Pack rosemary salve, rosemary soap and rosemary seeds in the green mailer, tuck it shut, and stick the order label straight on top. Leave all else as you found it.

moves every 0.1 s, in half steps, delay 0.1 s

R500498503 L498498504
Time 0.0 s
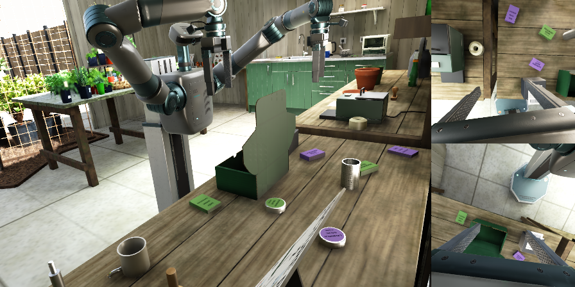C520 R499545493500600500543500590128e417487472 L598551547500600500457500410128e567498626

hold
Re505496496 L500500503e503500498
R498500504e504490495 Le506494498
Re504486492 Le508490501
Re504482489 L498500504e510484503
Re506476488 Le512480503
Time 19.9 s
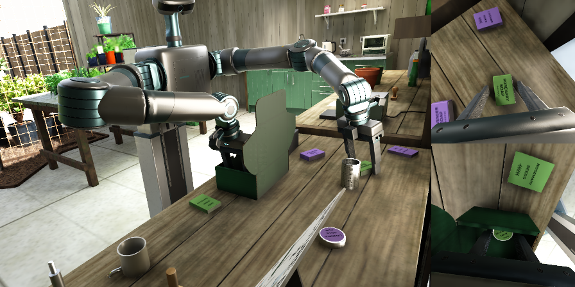C520 R511611451515597521419500558055e428528396 L611613464523597511544500410080e580524537

R500500503500500500513
hold
hold
hold
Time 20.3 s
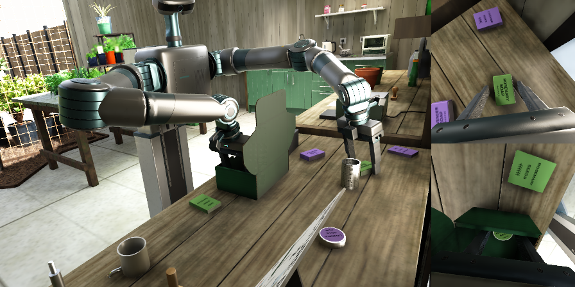C520 R511612451515597521419500558068e428528396 L611613464523597511544500410080e580524538

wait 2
L498498504500500500460
L498498504500500500460
L500498503500500500460
L500498503500500500490
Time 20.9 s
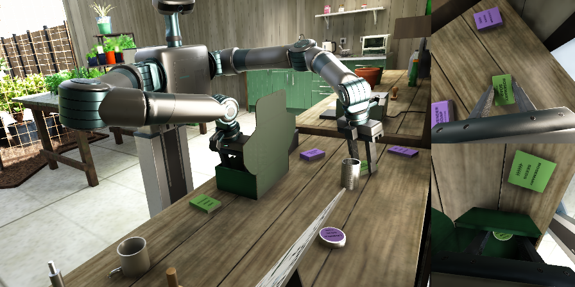C520 R511612451515597521419500558068e428528396 L611613464523597511544500410051e580524538

R500480503 L498490511500502500490
R500450503 L500474527500508500490
R500418503 L506458555500514500500
R498396504e492448503 L509448586500520500500
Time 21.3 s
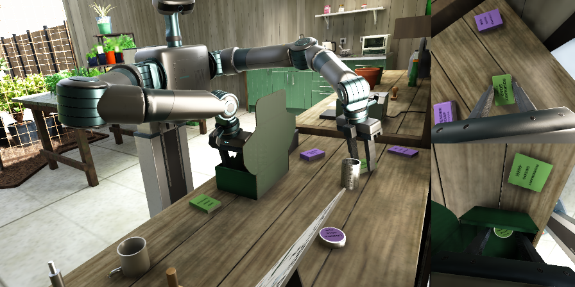C520 R511607451515596521419500558068e428527396 L611611466524596511542500409051e581523539

R490398503497492500500 L508446608500524500500
R479412498493480498500 L504446619501526502500
R464430492490468497503 L492444620501526502500
R453442487489460496500 L474444616501528502500
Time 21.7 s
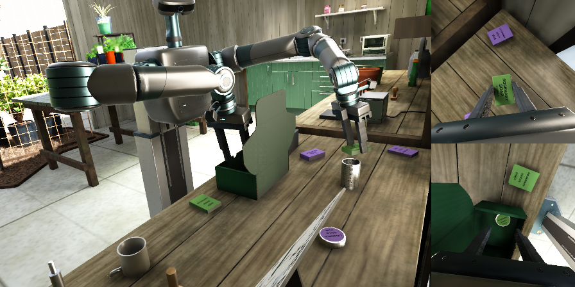C520 R508590451515597520414503550071e423517397 L613601487526596506526499403051e592510564

R444446484489456496500 L454442609501528502500
R438450484489456496500 L434442599501528502500
R437454482489454496503 L417442589502526503500
R436460480489454498500 L403444577502528503500
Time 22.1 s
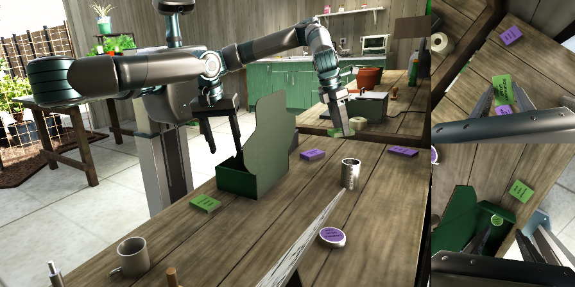C520 R498581447513598517404509525074e413515398 L603591504527596501509499400051e595502584

R436466478489454498500 L395448563503528500500
R435472473490456500500 L386454547503528500500e490458527
R439484468490456500503 L377460529501528502500e486458501
R441496461488456501500 L370466506501528502500
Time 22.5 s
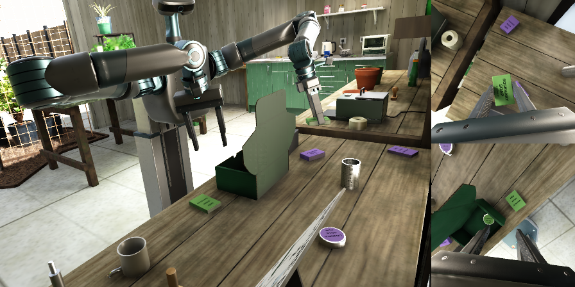C520 R488576443511598514401511501077e405515399 L587584512527596498494499400051e594497591

R451510457488454501500 L370476482501528502500
R460524453490454503500 L376486460501528502500
R471538454490454503503 L382496441501528502500
R482548459490456503500e491514502 L388504426501528502500e466490383
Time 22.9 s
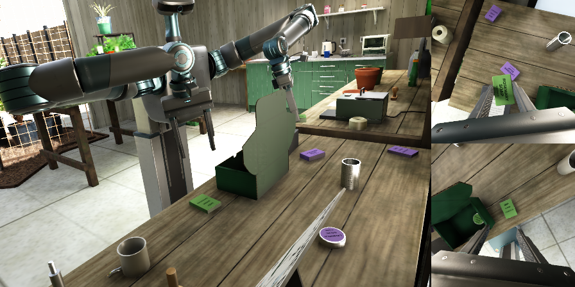C520 R480579436507599511404509473080e396518400 L565580509526596494478500402051e591490584

R492552466490456503500 L395510416501528502500e460494378
R503554473490456503500 L401512409498528501500
R510554480488454504503 L405516406498528501500
R515554487488456504500 L409516403498528501500
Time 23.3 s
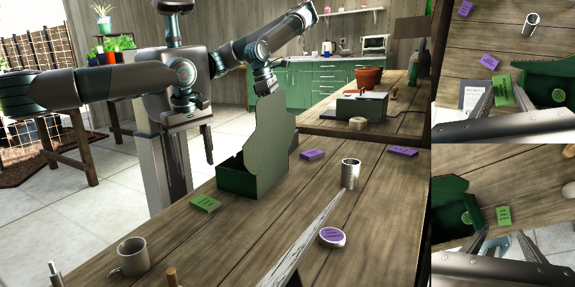C520 R479588429502600506415505448083e396521400 L546582493524597491462501408051e585489563

R516548491490460503500 L410518405498528501500
R512538496493468500500 L410516405498528501500e443522396
R506526498494478499500 L417518415498524501500e445522409
L432516431497518500500e450518425
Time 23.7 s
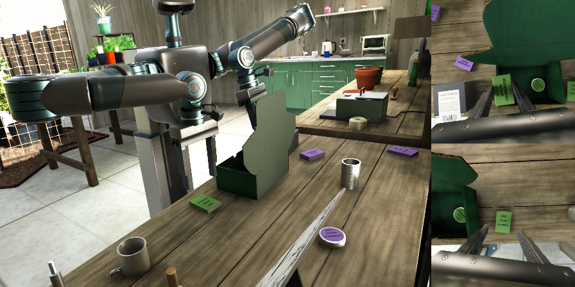C520 R481597427500600501429501430083e401523399 L531585476522597487447501415051e576493543

L454512454497510500500
L476504478
hold
hold
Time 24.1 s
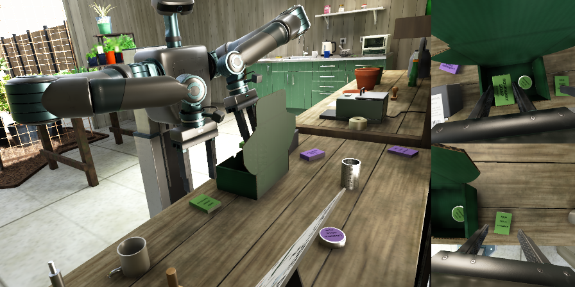C520 R481598427500600500431500428083e402523398 L523587468521597485442500419051e568495533

hold
L500498503
hold
R500502503 L500502503
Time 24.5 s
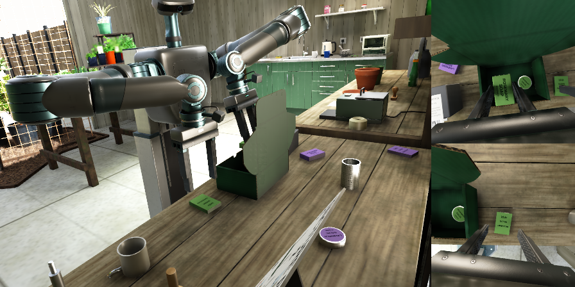C520 R481598427500600500431500428083e402523398 L523587468521597485442500419051e568495533

R501524502 L501522502
R503548500 L503548500
R503564500 L503572500
R503564500500498500500 L503586500
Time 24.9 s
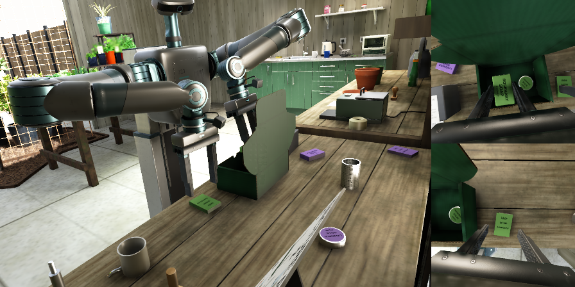C520 R482603427500600500431500428083e402525398 L524593468521597485442500418051e569497532

R501556502 L500584503
R501544502e509512498 L501576504
R500528503 L499558506
L498542504
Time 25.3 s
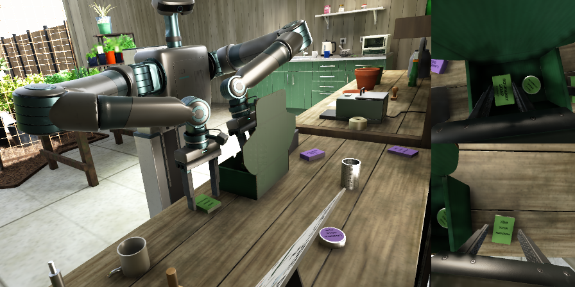C520 R482613426500600500432500427083e404529398 L524607468521597485442500419051e569507529

L500524503
L498512501
hold
R500498503 L500500503500502500512
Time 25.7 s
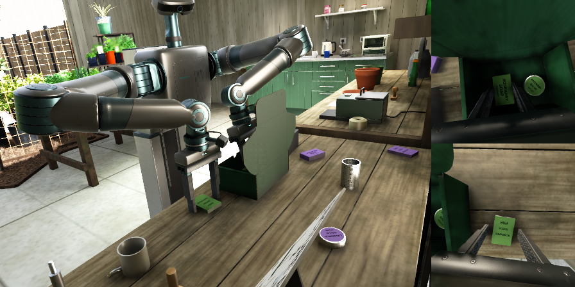C520 R482614426500600500432500427083e404529398 L524612468521597485442500418051e569511528

hold
hold
hold
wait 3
R500498503498500501460
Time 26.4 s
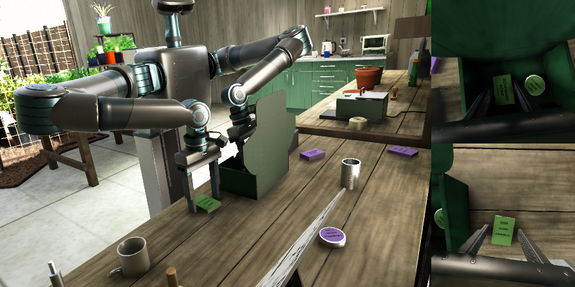C520 R482614426500600500432500427083e404529398 L524612468521597485441500419063e569512528

R500498503498500501460
R500498503500500500460
R500498503500500500490
R500494503500498500490 L500494503
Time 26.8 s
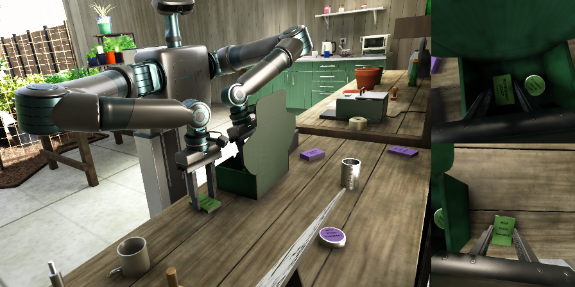C520 R482614427500600500432500427053e404529398 L524612468521597485441500419063e569511528

R500480503500490500490 L500470503
R498460504500478500500 L500440503
R498442507500466500500 L501408504e499438518
R497428510500458500500 L502394509e499428526
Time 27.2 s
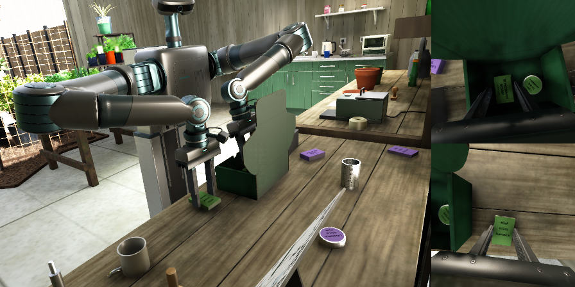C520 R482610427500600500438500422053e404528398 L524606468521597485441500419063e569509528

R497424512500456500500 L513398520
R500424517500454500500 L526414538
R507428527500454500500 L542436561
R514434539500452503500 L555452578499498498500
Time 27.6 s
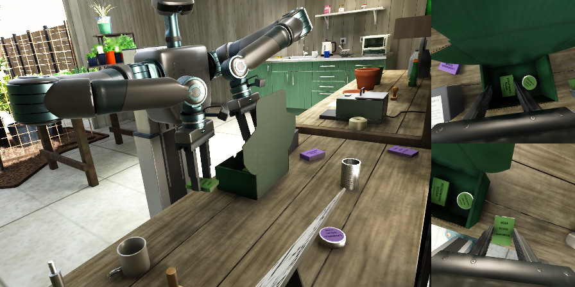C520 R482597429501600500461500408053e403524398 L527589472521596484441500419063e571497535

R520444550500452503500e545470494 L565464591
R526454558500452500500e555464497 L570470598
R531462562500454500500e561470495 L572476601
R532468563500454500500e570474498 L570480602503500500500
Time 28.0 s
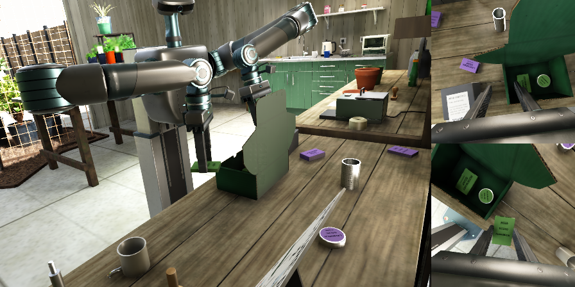C520 R486588437500600500489500401053e409518398 L538583487522596484442499419063e580491551

R536472565500454500500e579480499 L569484603
R539476566500452500500e580478501 L563488602
R544482562500452500500e585480504 L551492589501500502500
R547486560501454502500e586480506 L540492570
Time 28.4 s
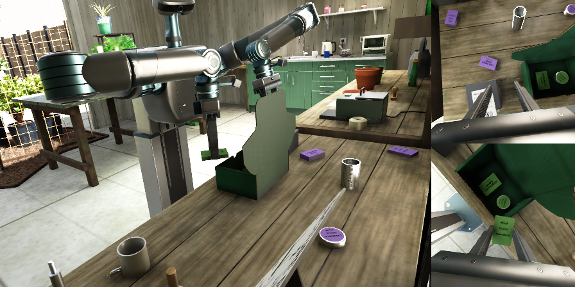C520 R492584448500600499517499402053e422514397 L550581504521596484442500419063e589490573

R552492556501454502500 L522494543
R556496553502454499500 L511498522
R560504548502452499500
R564508542502454499500
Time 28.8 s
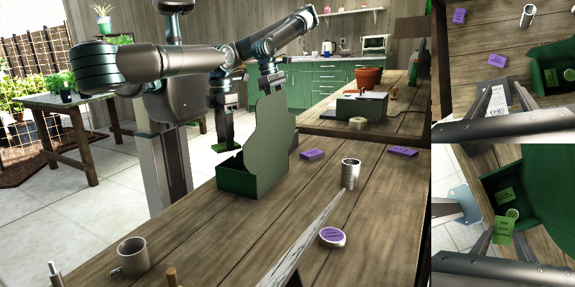C520 R501583457499600500544500410053e438511399 L554580511521597484442499419063e591491585

R564512540500454500500 L498498501
R567514537499454498500
R566514536499454498500
R564514532502456499500e568510522
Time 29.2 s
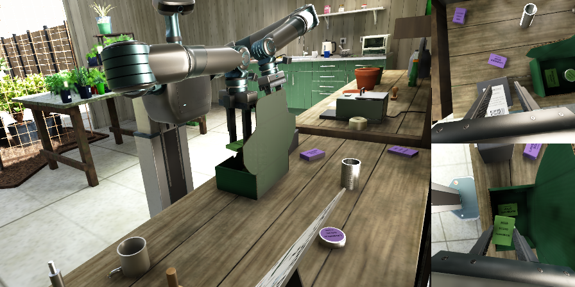C520 R513585463499600500568500426053e453512402 L554580511521597485442500419063e591491585

R555516527502466499500
R544516522500478497500
R525510514499488498500
R510504507
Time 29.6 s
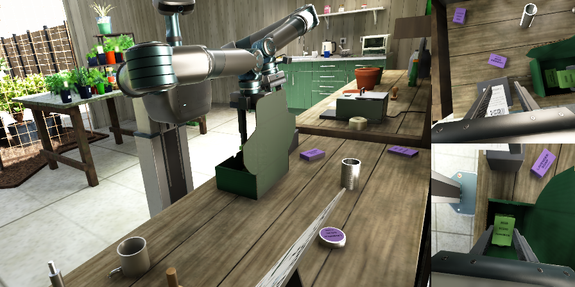C520 R522588468500600500580500441053e464514406 L554580511521597485442500419063e591491584

hold
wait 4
L497498500
R497498500
hold
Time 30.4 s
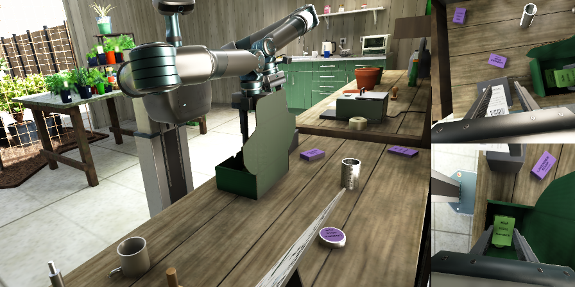C520 R523588468500600500581500442053e466514407 L554580511521597485442500419063e591491584

hold
hold
hold
R500530503
R497560502
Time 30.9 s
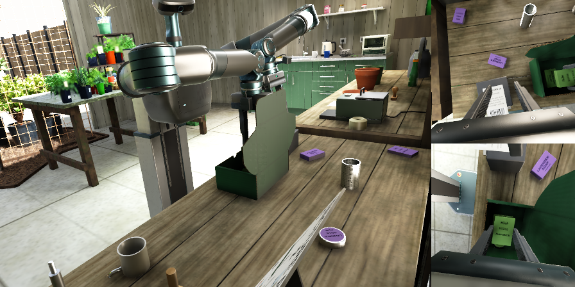C520 R523588468500600500581500442053e466514407 L554580511521597485442500419063e591491584

R497584502
R497586502
R498572501e507544500
R498552501
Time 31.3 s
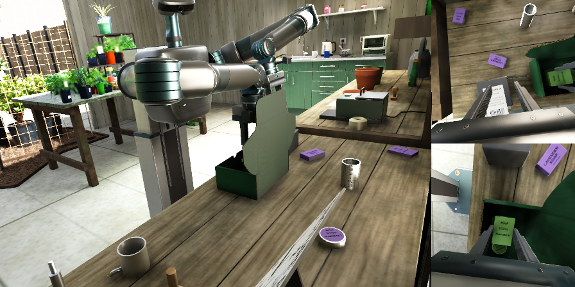C520 R523601468499600500581500442053e467522406 L554580511521597485442500419063e591491584

R498530501
R497516502
R498506501
R498500501500500500513
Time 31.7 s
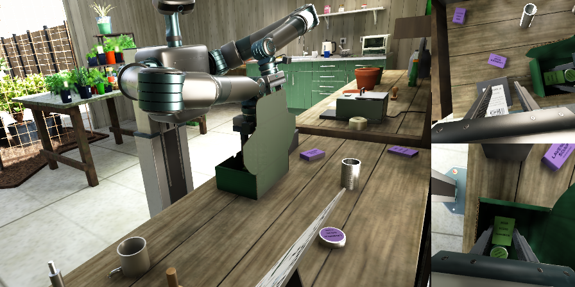C520 R523608468500600500581500442053e468526406 L554580511521597485442500419063e591490584

hold
hold
hold
hold
hold
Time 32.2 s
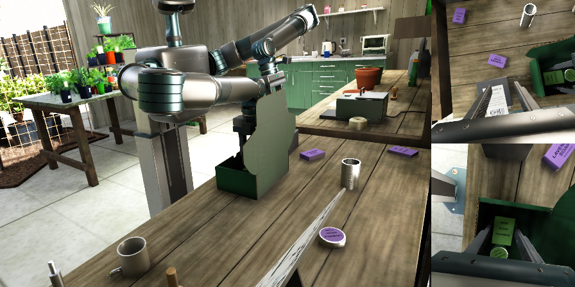C520 R523608468500600500581500442066e468526406 L554580511521597485442500419063e591490584

R498466501
R498430501
R498396501
R496384498e487430502
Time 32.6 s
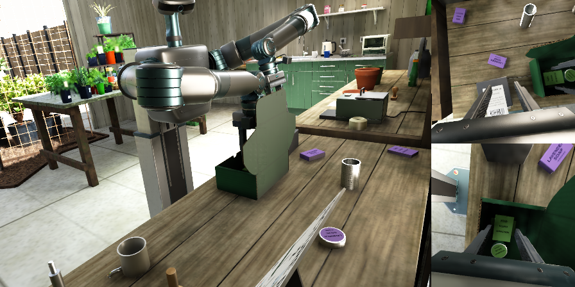C520 R523601468500600500581500442066e467524406 L554580511521597485442500419063e591490584

R488396487e472438496
R476420471e453454487
R455450446e424478474
R437472422e398498466
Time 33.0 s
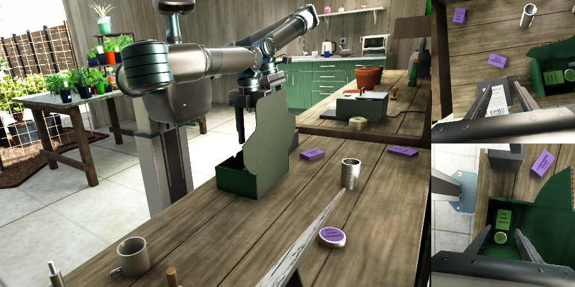C520 R521585465500600500581500442066e462513405 L554580511521597484442500419063e591490584

R424486404e375510463
R417492397e366516467
R416494396e361516473
R416492396
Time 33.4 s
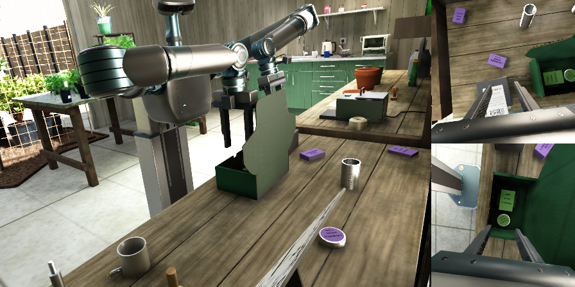C520 R508582448500600500581500442066e442513399 L554580511521597485442500419063e591491584

R417492395
R420492398
R429494411
R444494432
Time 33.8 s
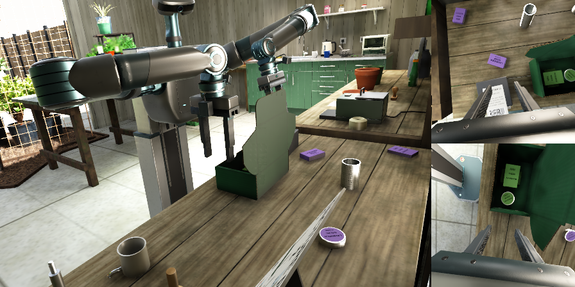C520 R494581430500600500581500442066e418517397 L554580511521597485442500419063e591491584

R466496461
R485496483
hold
hold
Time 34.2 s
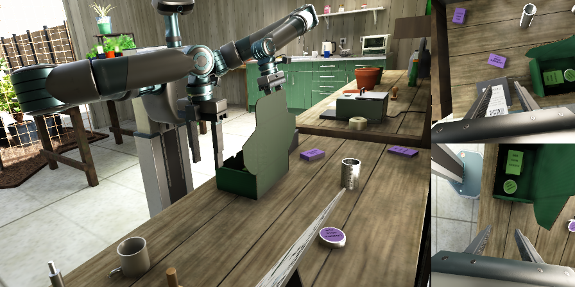C520 R488581423500600500581500442066e407519398 L554580511521597485442500419063e591491584

hold
hold
hold
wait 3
L500500503
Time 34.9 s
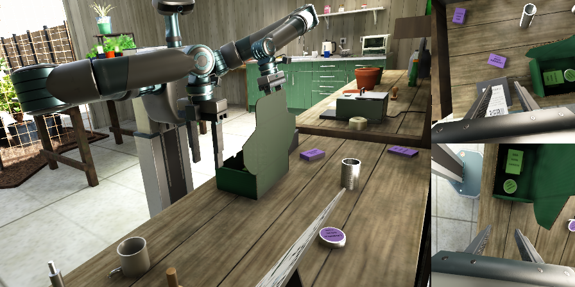C520 R488581423500600500581500442066e407519398 L554580511521597485442500419063e591491584

Re503492500 Le501496494
R501500504
Re502482499 L500500503e504492492
Re502480499 Le506492488
R500498503e502474499 Le508488484
